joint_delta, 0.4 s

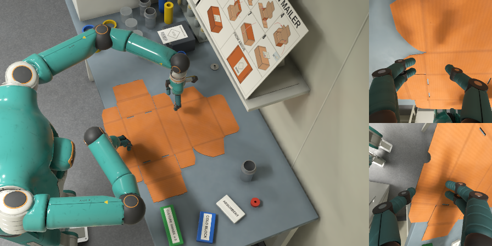R joints 93 27 -82 122 58 -82 80, 337 75 36, 29 20 -93, 74 57 36, 59, tips 0 -39 145, 12 38 147, -12 38 147. L joints 88 55 -71 69 -88 91 -51, 569 276 70, -7 3 -100, 11 -99 -3, 59, tips 0 39 146, 12 -38 146, -12 -38 146. Torso joints 467. Base. Camera 394 -814 1662, 11 52 -85, 99 -14 4

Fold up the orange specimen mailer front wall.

R475489472515429502542501t500499500i500500500m500500500 L521336484223538566456501t500501499i500500500m500500500 B500500500
